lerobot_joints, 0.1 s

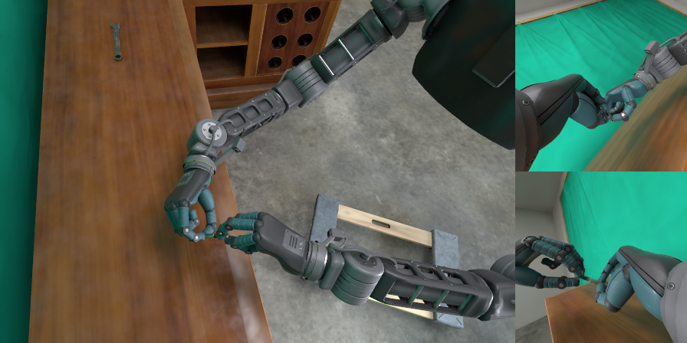R joints 38 13 -14 68 -85 39 154, 736 -96 1056, 26 87 -42, 82 3 58, 0, tips 18 35 106, 20 50 107, 6 45 63, -10 43 56. L joints 54 20 -56 77 -72 13 112, 698 -71 1086, 59 -58 -56, -19 57 -80, 6, tips 15 -36 124, 24 -56 125, 7 -58 125, -10 -43 56. Torso joints 376. Base. Camera 827 66 1629, -40 -33 -85, -78 62 13
{"right_j1.pos": 38.1, "right_j2.pos": 13.1, "right_j3.pos": -14.2, "right_j4.pos": 67.6, "right_j5.pos": -85.2, "right_j6.pos": 39.0, "right_j7.pos": 153.9, "right_grip.pos": 0, "right_thumb_x.pos": 17.5, "right_thumb_y.pos": 34.9, "right_thumb_z.pos": 105.9, "right_index_x.pos": 19.6, "right_index_y.pos": 50.1, "right_index_z.pos": 106.8, "right_middle_x.pos": 6.5, "right_middle_y.pos": 44.6, "right_middle_z.pos": 62.6, "right_ring_x.pos": -10.0, "right_ring_y.pos": 43.1, "right_ring_z.pos": 56.1, "left_j1.pos": 54.1, "left_j2.pos": 19.9, "left_j3.pos": -55.7, "left_j4.pos": 76.8, "left_j5.pos": -71.5, "left_j6.pos": 13.1, "left_j7.pos": 111.9, "left_grip.pos": 6, "left_thumb_x.pos": 14.9, "left_thumb_y.pos": -36.1, "left_thumb_z.pos": 124.2, "left_index_x.pos": 23.7, "left_index_y.pos": -55.9, "left_index_z.pos": 125.1, "left_middle_x.pos": 6.6, "left_middle_y.pos": -58.1, "left_middle_z.pos": 125.2, "left_ring_x.pos": -10.1, "left_ring_y.pos": -43.1, "left_ring_z.pos": 56.2, "t1.pos": 375.6, "forward.pos": 0.0, "left.pos": 0.0, "turn_left.pos": 0.0}

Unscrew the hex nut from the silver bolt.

{"right_j1.pos": 38.2, "right_j2.pos": 13.0, "right_j3.pos": -14.2, "right_j4.pos": 67.4, "right_j5.pos": -85.1, "right_j6.pos": 39.1, "right_j7.pos": 153.7, "right_grip.pos": 0, "right_thumb_x.pos": 21.1, "right_thumb_y.pos": 53.0, "right_thumb_z.pos": 96.8, "right_index_x.pos": 24.6, "right_index_y.pos": 30.1, "right_index_z.pos": 87.6, "right_middle_x.pos": 6.4, "right_middle_y.pos": 44.1, "right_middle_z.pos": 62.8, "right_ring_x.pos": -10.0, "right_ring_y.pos": 43.1, "right_ring_z.pos": 56.1, "left_j1.pos": 62.4, "left_j2.pos": 24.4, "left_j3.pos": -71.0, "left_j4.pos": 79.7, "left_j5.pos": -70.6, "left_j6.pos": -1.7, "left_j7.pos": 129.1, "left_grip.pos": 0, "left_thumb_x.pos": 15.1, "left_thumb_y.pos": -39.4, "left_thumb_z.pos": 123.3, "left_index_x.pos": 23.7, "left_index_y.pos": -54.9, "left_index_z.pos": 125.1, "left_middle_x.pos": 6.6, "left_middle_y.pos": -56.2, "left_middle_z.pos": 124.3, "left_ring_x.pos": -10.0, "left_ring_y.pos": -42.1, "left_ring_z.pos": 59.2, "t1.pos": 375.7, "forward.pos": -0.1, "left.pos": 0.0, "turn_left.pos": 0.0}
